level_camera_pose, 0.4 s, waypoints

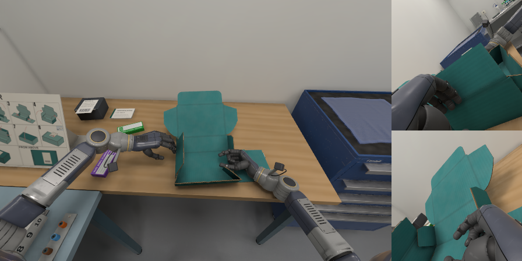R 105 535 378, -100 9 3, 3 -4 100, 16, tips 15 25 124, 15 69 125, 7 43 74, -10 40 66, -21 39 59. L -113 511 388, 49 86 14, -83 51 -23, 41, tips 15 -20 124, 21 -77 126, 4 -74 126, -13 -74 122, -27 -77 109. Base. Camera 586, 0 70 71, 100 0 0
R526634344400509503503496600016t500500500i500500500m500500500r500500500l500500500 L472628347549586514417551477041t500500500i500500500m500500500r500500500l500500500 B500500500

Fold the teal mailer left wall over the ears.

R526634344400508503502496600017i500499500l500500501 L472628347548587512416550480040i500501500m500501500l500501500 B500500501
